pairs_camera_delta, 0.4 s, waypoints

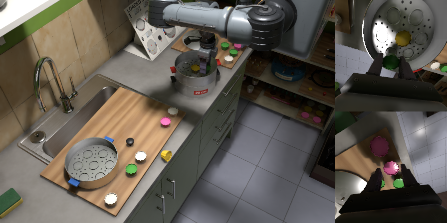R 379 -370 1781, 1 67 74, 70 52 -48, 53. L 171 -202 1516, 1 67 74, 40 -68 61, 44. Base. Camera 1138, -1 -67 -74

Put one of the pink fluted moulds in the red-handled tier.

R: position x=-1 y=+14 z=+15 rotation rx=+0.1 ry=-0.3 rz=-0.1 | L: position x=+1 y=+26 z=+30 rotation rx=+0.1 ry=+0.0 rz=+0.0 grip=-9 | base forward=+0 left=+0 turn_left=+0.0
